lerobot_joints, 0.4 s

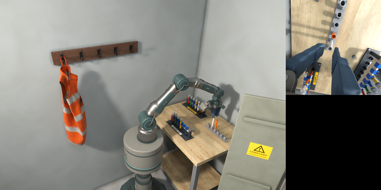R joints 1 36 82 0 62 -101, 655 -14 157, 1 1 -100, -99 -17 -1, 27. Torso joints 192. Base. Camera -385 -1270 1218, 25 84 -49, 96 -29 0
{"j1.pos": 1.4, "j2.pos": 35.6, "j3.pos": 81.8, "j4.pos": 0.3, "j5.pos": 62.0, "j6.pos": -101.3, "grip.pos": 30, "t1.pos": 191.6, "forward.pos": 0.0, "left.pos": 0.0, "turn_left.pos": 0.0}

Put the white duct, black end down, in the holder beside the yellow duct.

{"j1.pos": 1.3, "j2.pos": 36.9, "j3.pos": 81.7, "j4.pos": -0.2, "j5.pos": 60.9, "j6.pos": -101.4, "grip.pos": 30, "t1.pos": 191.6, "forward.pos": -0.2, "left.pos": 0.2, "turn_left.pos": 0.0}
